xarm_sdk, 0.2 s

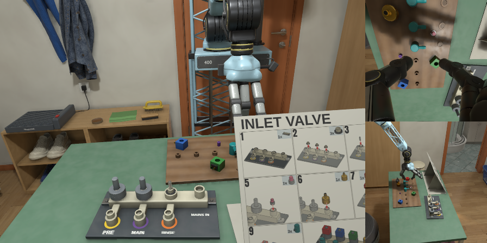R 654 34 165, 6 1 -100, 99 8 6, 50, tips 0 -38 176, 30 125 157, 0 35 178, -30 125 157. Base. Camera 1335 -63 458, -90 -10 -42, -9 99 -6
arm.set_servo_cartesian([653.8, 33.6, 165.0, 176.5, -0.1, 94.8])
arm.set_gripper_position(277)
arm.move_thumb(0.0, -37.7, 175.6)
arm.move_index(30.3, 124.5, 157.1)
arm.move_middle(0.0, 35.2, 178.2)
arm.move_ring(-30.3, 124.5, 156.9)
base.move(0.0, 0.0, 0.0)

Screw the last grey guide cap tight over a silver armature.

arm.set_servo_cartesian([620.6, 74.9, 154.9, 176.5, -0.1, 101.3])
arm.set_gripper_position(274)
arm.move_thumb(0.0, -37.4, 175.7)
arm.move_index(30.3, 124.7, 156.9)
arm.move_middle(0.0, 35.8, 178.2)
arm.move_ring(-30.3, 124.7, 156.7)
